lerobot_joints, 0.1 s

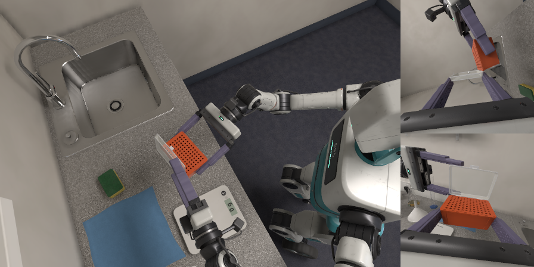R joints 65 -5 -31 91 -133 67 1, 573 171 242, 50 83 -24, 86 -51 -1, 120. L joints -33 105 50 105 -21 22 -149, 569 244 313, 72 -69 -4, 7 13 -99, 82. Torso joints 273. Camera 392 410 1003, 20 -38 -90, -94 -33 -7
{"right_j1.pos": 65.2, "right_j2.pos": -5.3, "right_j3.pos": -31.5, "right_j4.pos": 90.7, "right_j5.pos": -133.3, "right_j6.pos": 67.2, "right_j7.pos": 0.6, "right_grip.pos": 94, "left_j1.pos": -33.4, "left_j2.pos": 104.9, "left_j3.pos": 49.9, "left_j4.pos": 104.9, "left_j5.pos": -21.3, "left_j6.pos": 22.2, "left_j7.pos": -149.1, "left_grip.pos": 64, "t1.pos": 272.6}

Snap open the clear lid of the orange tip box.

{"right_j1.pos": 65.2, "right_j2.pos": -5.3, "right_j3.pos": -31.5, "right_j4.pos": 90.8, "right_j5.pos": -133.3, "right_j6.pos": 67.3, "right_j7.pos": 0.7, "right_grip.pos": 86, "left_j1.pos": -37.2, "left_j2.pos": 103.8, "left_j3.pos": 52.2, "left_j4.pos": 104.3, "left_j5.pos": -14.6, "left_j6.pos": 21.6, "left_j7.pos": -148.5, "left_grip.pos": 57, "t1.pos": 272.7}
